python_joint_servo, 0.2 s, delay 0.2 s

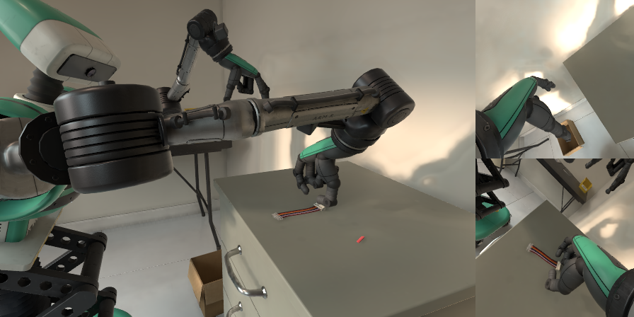R joints -47 129 67 60 142 -90 -86, 609 -321 33, 0 1 -100, -5 100 1, 17, tips 17 24 106, 17 70 108, 7 44 74, -10 40 66, -22 39 59. L joints 111 7 -49 85 47 -115 54, 589 -14 176, 0 0 -100, -100 0 0, 96, tips 15 12 123, 24 -105 124, 6 -106 125, -10 -40 66, -21 -39 60. Torso joints 92. Camera 327 -725 263, 30 91 -30, 95 -32 -2
right.servo_j([-0.823, 2.245, 1.176, 1.042, 2.477, -1.579, -1.495])
right.gripper.move(0.017)
right.move_thumb(0.017, 0.024, 0.106)
right.move_index(0.017, 0.070, 0.108)
right.move_middle(0.007, 0.044, 0.074)
right.move_ring(-0.010, 0.040, 0.066)
right.move_little(-0.022, 0.039, 0.059)
left.servo_j([1.940, 0.129, -0.857, 1.487, 0.817, -2.008, 0.948])
left.gripper.move(0.096)
left.move_thumb(0.015, 0.012, 0.123)
left.move_index(0.024, -0.105, 0.124)
left.move_middle(0.006, -0.106, 0.125)
left.move_ring(-0.010, -0.040, 0.066)
left.move_little(-0.021, -0.039, 0.060)
torso.move(0.092)

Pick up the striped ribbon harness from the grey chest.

right.servo_j([-0.884, 2.295, 1.170, 1.023, 2.482, -1.512, -1.513])
right.move_thumb(0.017, 0.024, 0.107)
right.move_little(-0.021, 0.039, 0.060)
left.servo_j([1.941, 0.129, -0.857, 1.489, 0.817, -2.009, 0.949])
left.move_index(0.023, -0.106, 0.124)
left.move_little(-0.021, -0.038, 0.060)
